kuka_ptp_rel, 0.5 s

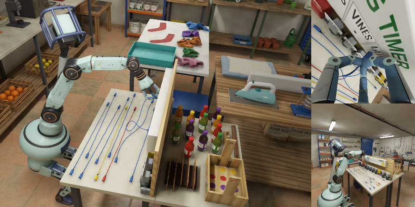R joints -14 8 66 -16 59 81, 638 83 230, 58 -6 -81, 33 -89 30, 0, tips 0 -10 133, 4 2 130, -8 6 134. Torso joints 30. Base. Camera 792 -1214 1165, -9 79 -60, 98 17 8

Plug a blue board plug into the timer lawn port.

PTP_REL {A1 0.14, A2 0.03, A3 -0.14, A4 0.15, A5 0.06, A6 -0.18}
GRIP(9.8)
SET_base({forward -0.1, left 0.0, turn_left 0.00})
